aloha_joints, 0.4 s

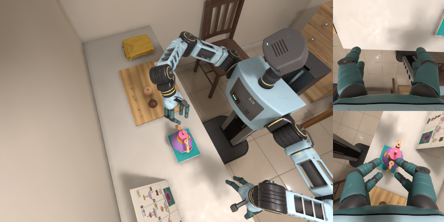R joints 117 26 -91 73 -44 90 -146, 473 -19 292, -16 48 -86, 94 33 1, 28, tips 19 -22 131, 19 22 131, -19 22 131, -19 -22 131. L joints 123 80 -95 113 -73 113 -54, 377 361 211, 0 0 -100, 0 -100 0, 112, tips 19 66 131, 19 -66 131, -19 -66 131, -19 66 131. Torso joints 581. Base. Camera 635 244 945, -16 -43 -89, -92 39 -2
[2.147, 1.400, -1.660, 1.972, -1.280, 1.967, -0.945, 1.00, 0.019, 0.066, 0.131, 0.019, -0.066, 0.131, -0.019, -0.066, 0.131, -0.019, 0.066, 0.131, 2.044, 0.451, -1.594, 1.278, -0.762, 1.565, -2.544, 0.25, 0.019, -0.022, 0.131, 0.019, 0.022, 0.131, -0.019, 0.022, 0.131, -0.019, -0.022, 0.131, 0.581, 0.000, 0.000, 0.000]

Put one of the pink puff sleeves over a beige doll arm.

[2.146, 1.401, -1.660, 1.972, -1.282, 1.967, -0.946, 1.00, 0.019, 0.066, 0.131, 0.019, -0.066, 0.131, -0.019, -0.066, 0.131, -0.019, 0.066, 0.131, 2.029, 0.887, -1.645, 1.633, -0.800, 1.434, -2.429, 0.27, 0.019, -0.023, 0.131, 0.019, 0.023, 0.131, -0.019, 0.023, 0.131, -0.019, -0.023, 0.131, 0.581, 0.000, 0.000, 0.000]
